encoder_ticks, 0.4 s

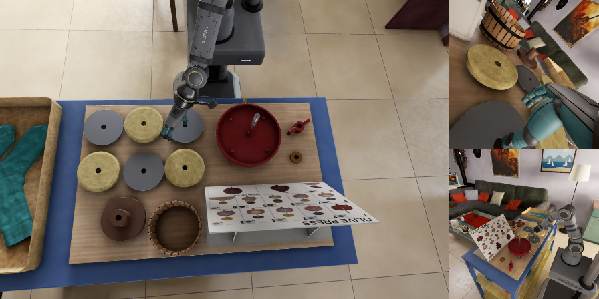R joints -6 19 -22 126 -88 14 116, 465 -153 870, 5 -5 -100, 71 -71 7, 63, tips 13 1 105, 18 77 105, 3 77 105. Torso joints 522. Base. Camera 800 -89 1692, -30 11 -95, 8 99 9
1978,2263,1803,3485,1050,2206,3369,63,13,1,105,18,77,105,3,77,105,522,0,0,2048

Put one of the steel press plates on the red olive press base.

1974,2286,1797,3485,970,2199,3458,63,13,2,104,18,78,105,4,77,105,522,0,0,2048
